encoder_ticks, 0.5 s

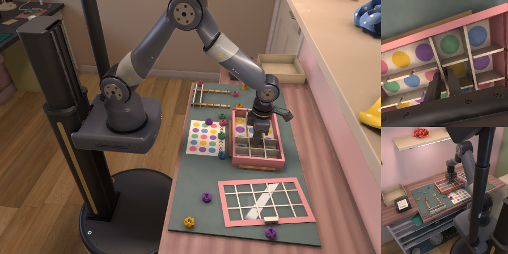R joints 6 47 79 0 54 -6, 556 -52 40, 0 0 -100, 0 -100 0, 16. Torso joints 500. Base. Camera 391 -794 734, -8 75 -66, 99 10 0
2117,2580,2951,2049,2663,1982,16,500,0,0,2048

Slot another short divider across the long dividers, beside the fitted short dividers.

2108,2532,2957,2049,2705,1962,16,500,0,0,2048
